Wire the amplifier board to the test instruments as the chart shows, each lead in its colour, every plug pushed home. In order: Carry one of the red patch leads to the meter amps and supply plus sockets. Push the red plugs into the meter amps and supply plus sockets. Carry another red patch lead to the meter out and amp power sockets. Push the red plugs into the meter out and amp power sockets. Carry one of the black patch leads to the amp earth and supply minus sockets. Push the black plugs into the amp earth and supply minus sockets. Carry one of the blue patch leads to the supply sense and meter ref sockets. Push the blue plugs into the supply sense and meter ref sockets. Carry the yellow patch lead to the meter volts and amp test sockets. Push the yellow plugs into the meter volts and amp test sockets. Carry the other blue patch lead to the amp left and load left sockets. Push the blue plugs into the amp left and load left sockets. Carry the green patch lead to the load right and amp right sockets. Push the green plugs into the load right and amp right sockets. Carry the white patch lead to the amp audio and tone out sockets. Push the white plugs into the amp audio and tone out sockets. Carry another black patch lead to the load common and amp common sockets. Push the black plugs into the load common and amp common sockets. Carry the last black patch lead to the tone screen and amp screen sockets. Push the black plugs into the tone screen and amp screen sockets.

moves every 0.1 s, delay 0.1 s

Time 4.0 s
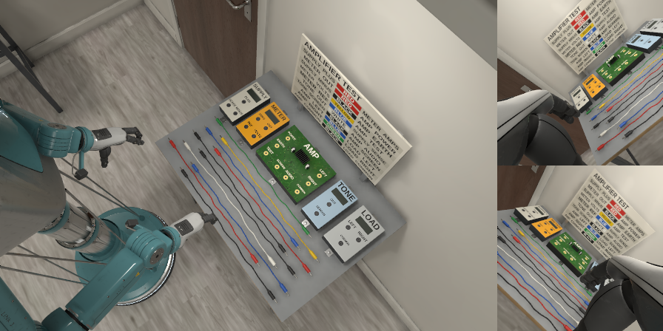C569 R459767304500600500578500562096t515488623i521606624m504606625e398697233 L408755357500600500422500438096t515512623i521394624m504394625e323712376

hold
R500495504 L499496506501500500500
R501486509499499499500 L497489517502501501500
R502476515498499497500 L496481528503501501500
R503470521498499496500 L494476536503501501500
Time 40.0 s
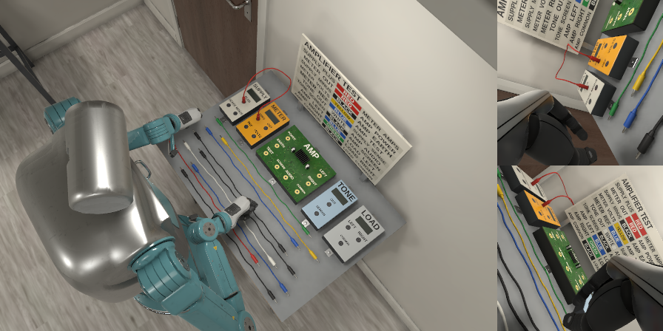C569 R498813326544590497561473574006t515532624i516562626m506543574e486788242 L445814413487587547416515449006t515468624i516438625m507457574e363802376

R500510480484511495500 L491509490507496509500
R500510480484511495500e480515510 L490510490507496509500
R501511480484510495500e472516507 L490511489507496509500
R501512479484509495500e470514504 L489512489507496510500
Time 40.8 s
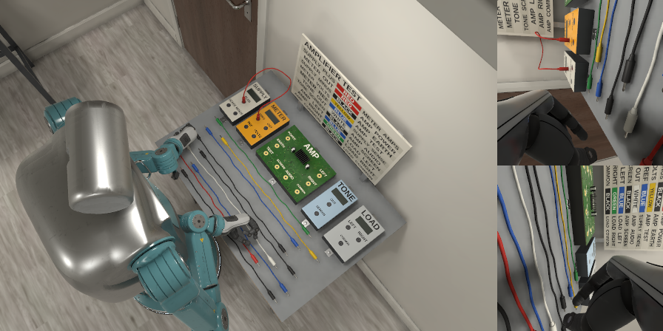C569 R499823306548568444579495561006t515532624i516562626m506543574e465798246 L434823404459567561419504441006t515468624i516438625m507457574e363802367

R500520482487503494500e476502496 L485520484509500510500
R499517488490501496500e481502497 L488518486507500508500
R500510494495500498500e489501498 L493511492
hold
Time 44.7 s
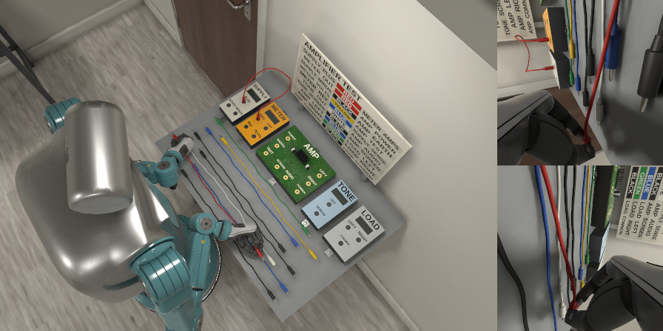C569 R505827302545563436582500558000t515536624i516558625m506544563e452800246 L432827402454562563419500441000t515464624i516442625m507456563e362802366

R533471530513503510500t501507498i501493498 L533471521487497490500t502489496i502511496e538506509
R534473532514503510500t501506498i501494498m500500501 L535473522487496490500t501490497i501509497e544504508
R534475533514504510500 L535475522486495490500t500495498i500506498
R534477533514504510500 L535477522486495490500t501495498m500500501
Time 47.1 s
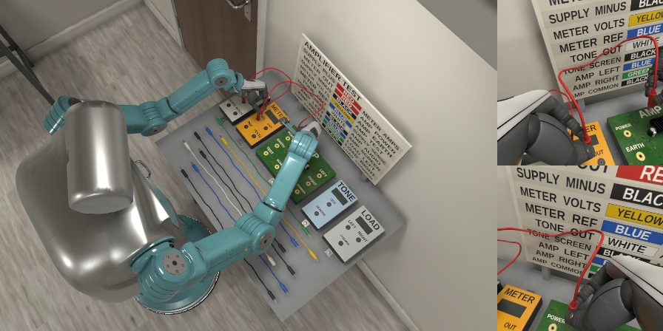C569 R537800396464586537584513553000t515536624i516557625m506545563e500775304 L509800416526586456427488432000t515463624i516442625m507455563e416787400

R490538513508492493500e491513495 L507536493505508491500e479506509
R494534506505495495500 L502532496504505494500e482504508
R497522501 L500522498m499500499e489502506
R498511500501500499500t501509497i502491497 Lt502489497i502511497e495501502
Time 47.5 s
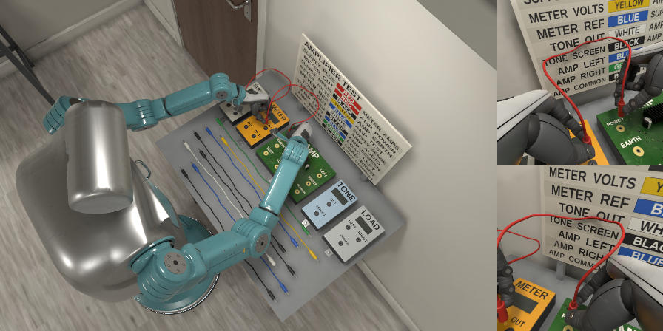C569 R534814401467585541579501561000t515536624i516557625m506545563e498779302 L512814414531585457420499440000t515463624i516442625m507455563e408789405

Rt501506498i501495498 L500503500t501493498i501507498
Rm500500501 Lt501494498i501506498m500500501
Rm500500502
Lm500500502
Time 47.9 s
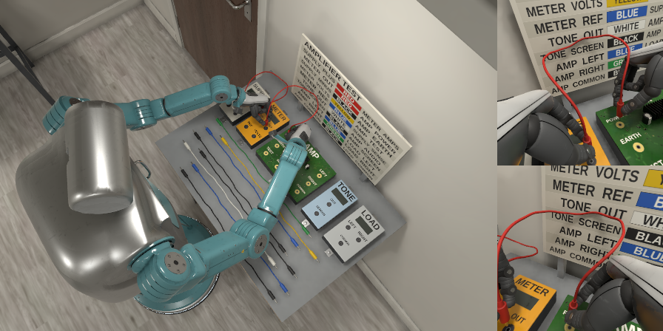C569 R533815401468585542579500561000t516536624i516559625m506545564e497780301 L512816414531585457420499440000t515464624i516441625m506455563e407789405

hold
L500499499
hold
hold
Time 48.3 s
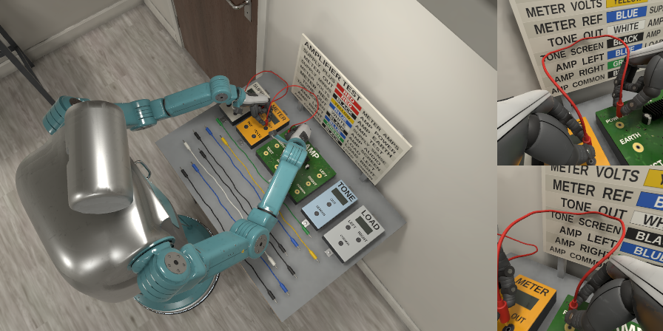C569 R533815401468585542579500561000t516536624i516559625m506545565e497780301 L512815414531585457420499440000t515464624i516441625m506455565e407789405

hold
hold
hold
hold
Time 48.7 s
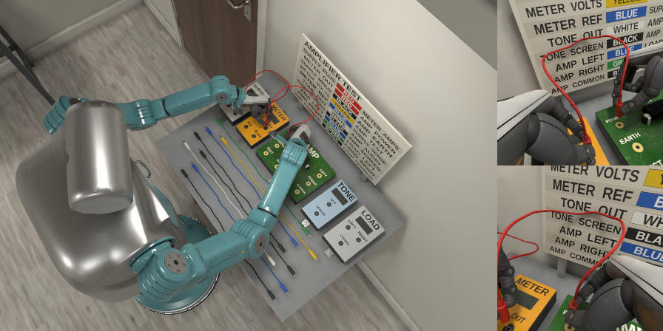C569 R533815401468585542579500561000t516536624i516559625m506545565e497780301 L512815414531585457420499440000t515464624i516441625m506455565e407789405

R500503499500500499500 L499503500501500499500
R500505499500500498500 L499506500
R499506499 L500507500501500499500
R500506500 L500506500
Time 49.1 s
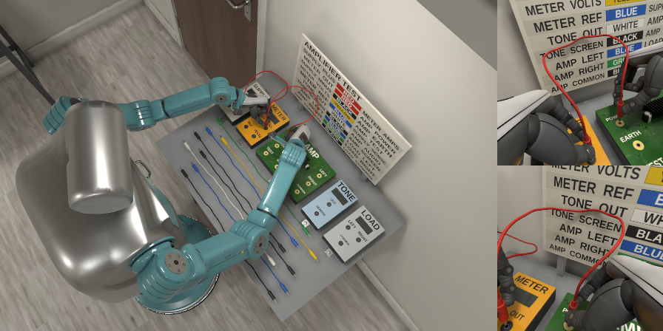C569 R533817401469585542579499561000t516536624i516559625m506545565e496780301 L512817414532585458420501440000t515464624i516441625m506455565e406790405

R500506500 L500506500
R500505500 L500505500
L500503499
L500502500
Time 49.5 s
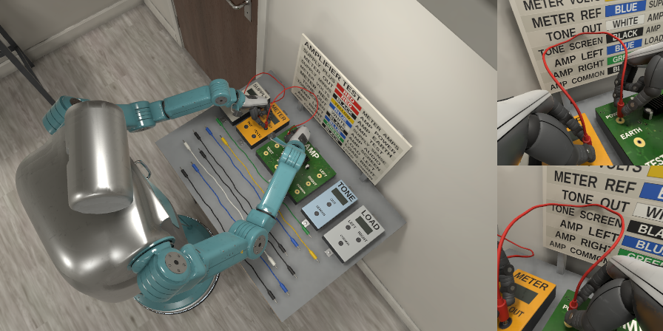C569 R533819401469585542579499561000t516536624i516559625m506545565e496781301 L512819414533585459420502440000t515464624i516441625m506455565e406790404

R500501500
hold
hold
hold
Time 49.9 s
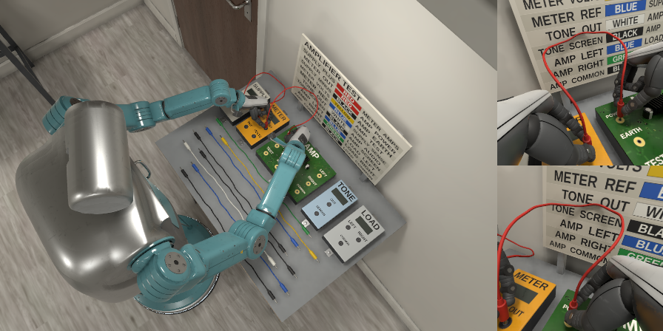C569 R533819401469585542579499561000t516536624i516559625m506545565e496781301 L512819414533585459420501440000t515463624i516441625m506455565e406790404

R500504500t500509497i501490497 L500504500t501490497i502510497
R500507501m500500499 L500507499i502511497m500500499
R499507501t500510497i502488497 L500507499t501487496i502513496
R499506500t500512496i502486496 Lt501485495i502515494
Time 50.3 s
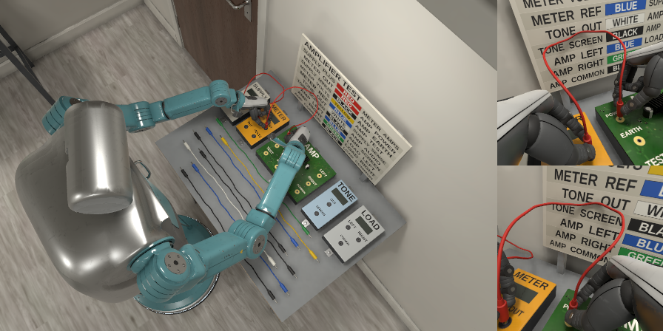C569 R533820401469585542579498561000t516537624i516558625m506545564e496781301 L512820414533585459420502440000t516463624i517442626m506455564e406790404

Rt501515495i503484495m500500499 Lt501483494i502517493m500500499
Rt501517494i503483493 Lt502481493i503519492
Rt501519493i503481492 Lt502479492i504521492
Rt502521492i504479491 Lt503478491i504522491
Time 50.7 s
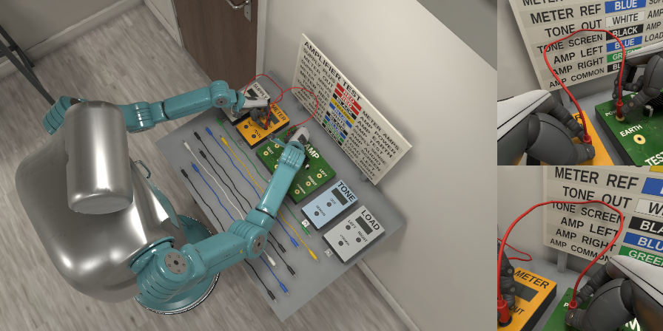C569 R533821401469585542579498561000t515537624i516557626m506545563e495781301 L512821414533585459420502440000t515463624i517442625m506455563e406791404

Rt502521491 Lt502478491
L501502500
hold
hold
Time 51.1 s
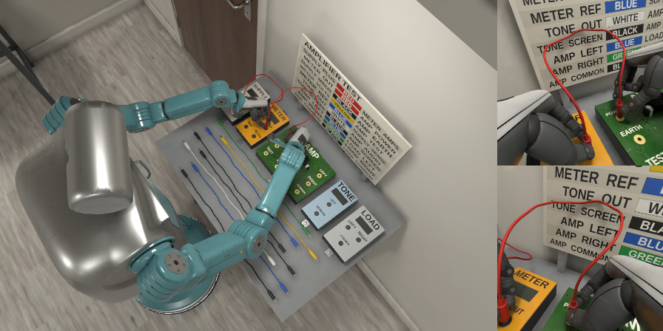C569 R533821401469585542579498561000t515537624i516557626m506545563e495781301 L512821414533585459420502440000t514462624i516442626m506455563e406790404

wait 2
R500501500t501515495i502485495 L500501500t503479492i504522491
R500499500t500504499i500496499 L500499500t503486495i503515494m500500502
R501493501500500501500t500499500i500501500 L501493500t502499499i501503498m500501507
R501487501500500502500t500499500 L502486501499500500500t501506500i499496499m500503508
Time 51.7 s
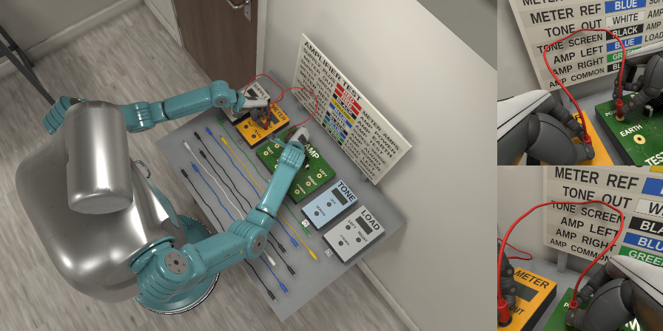C569 R533821401469585542579499561000t515537624i516558626m506545563e495781301 L512821414532585459420501440000t514462624i517442626m506456563e406791404

R501488501t501498500i500501500 L502487501t501507501i498495500m500500508
R500495500t501498500i500502500 L500495500t501506500
Rt500497500i499504500m500500502 Lt500503500m500500502
Rm500500504 L500500500m500500501
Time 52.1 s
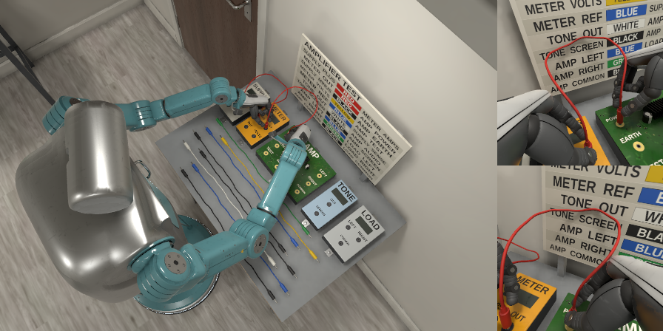C569 R533817402468585542579500561003t515534624i516560626m506545563e496780302 L512817414532585458420501440007t515469624i515437625m506457573e407790404

Rt500498500m500499504 Lt500499500m500500501
Rm500499507 Li500501500
hold
Rm500501504
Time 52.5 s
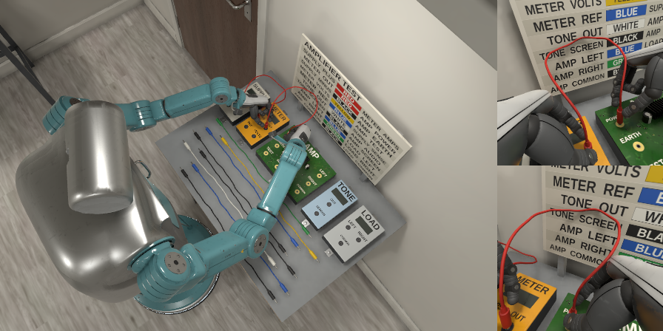C569 R533817402468585542579500561007t515532624i515563626m507543568e496780302 L512817414532585458420501440008t515469624i515437626m506457574e407790404

Rt500502500i501495499m500500504 Lt500497500i501504500
Rt500504501i501493500 Lt500496500i501506500
Ri501494500 Lt500496500i501506500
Rt500504500i501494500 Lt500496500i500506500
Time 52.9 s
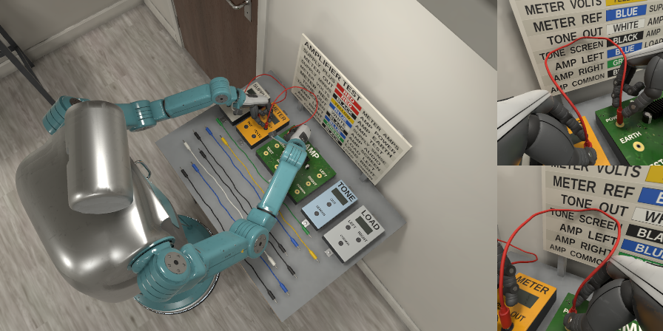C569 R533817402468585542579500561003t515533624i516559626m507543574e496780302 L512817414532585458420501440003t515467624i516440626m506457574e407790404

Rt500506500i501494500 Lt500496500i500503500
Rt500504500i500497500 Lt500498499i500504498
Rt500504498i500495498m500500499 Lt500495498i501507497m500500497
Rt500508496i501491496m500500497
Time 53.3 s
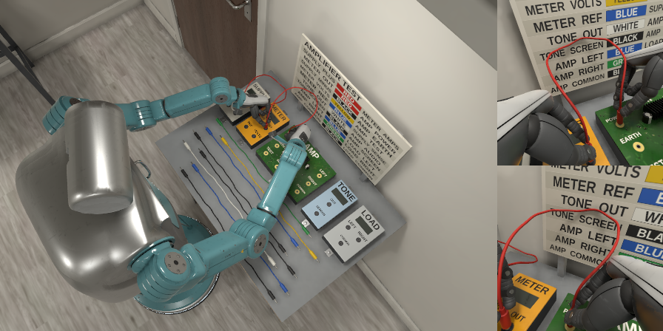C569 R533817402468585542579500561000t515536625i516555627m507543575e496780302 L512817414532585458420501440000t515465624i516445626m506457574e407790404

R500502500t501510497i502490497 L500502500t501493498m500500497
R500506500t500507499i501493499m500500497 L499507500m500500497
R500511499m500500497 L499512500m500500497
R500514498t500508498i501492497m500500497 L499513500i501506498m500500497
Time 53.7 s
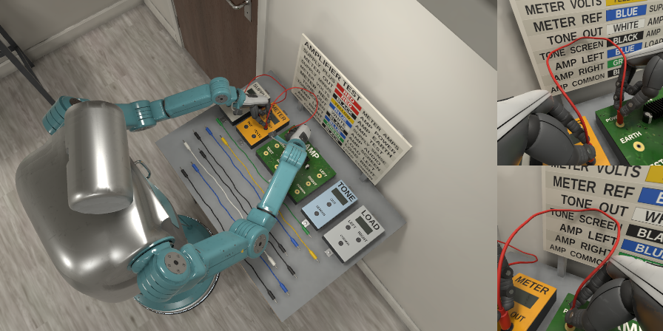C569 R533817402468585543579499561000t516537625i516554626m507543571e496780302 L512818414533585458420501440000t516464624i516446625m506456570e406790404

R500516498t500510497i501492497m500500497 L498514500m500500497
R500515497i501492497m500500497 L498514500t499494498
R499514497t499513497i501491497 L497513500
Rm500501498
